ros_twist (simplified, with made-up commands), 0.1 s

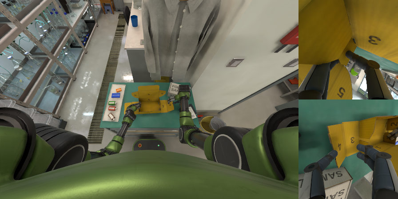R 509 -216 86, -3 51 -86, -5 86 51, 47, tips 0 -36 146, 12 29 147, -12 29 146. L 515 108 43, 71 -47 -52, 26 87 -43, 0, tips 0 2 141, 12 -10 148, -12 -13 147. Base. Head 0 63. Camera 94 -2 967, 45 0 -89, 0 -100 0

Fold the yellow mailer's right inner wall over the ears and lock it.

right_twist: {linear: {x: 0.008, y: -0.040, z: 0.009}, angular: {x: 0.12, y: 0.00, z: 0.02}}
right_gripper: {position: 0.034}
right_thumb: {thumb_x: 0.000, thumb_y: 0.011, thumb_z: -0.003}
right_index: {index_x: 0.000, index_y: 0.000, index_z: 0.000}
right_middle: {middle_x: 0.000, middle_y: 0.000, middle_z: 0.000}
left_twist: {linear: {x: 0.000, y: 0.000, z: 0.000}, angular: {x: 0.00, y: 0.00, z: 0.00}}
left_gripper: {position: 0.000}
left_thumb: {thumb_x: 0.000, thumb_y: 0.000, thumb_z: 0.000}
left_index: {index_x: 0.000, index_y: 0.000, index_z: 0.000}
left_middle: {middle_x: 0.000, middle_y: 0.000, middle_z: 0.000}
cmd_vel: {linear: {x: 0.000, y: 0.000}, angular: {z: 0.00}}
head: {pan: 0.00, tilt: 0.00}
